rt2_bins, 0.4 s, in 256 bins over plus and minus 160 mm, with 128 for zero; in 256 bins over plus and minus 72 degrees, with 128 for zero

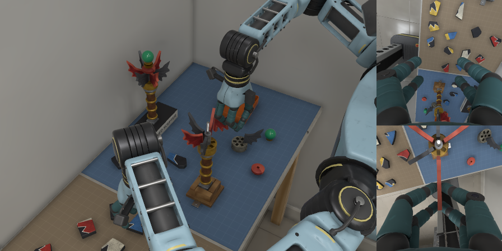R 382 -31 360, 0 -1 -100, -26 -97 1, 1, tips 18 -8 130, 19 9 131, -19 6 130, -19 -6 130. L 402 331 370, 0 0 -100, 99 15 0, 56, tips 18 36 131, 19 -36 131, -19 -36 131, -19 36 131. Base. Camera 75 723 1107, 37 -63 -68, -87 -50 0

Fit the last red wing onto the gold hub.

0 133 126 98 128 128 128 255 128 127 129 128 127 128 128 128 128 128 128 128 128 127 128 128 128 128 127 128 128 128 128 128 128 128 128 128 128 128 128 128 128 128
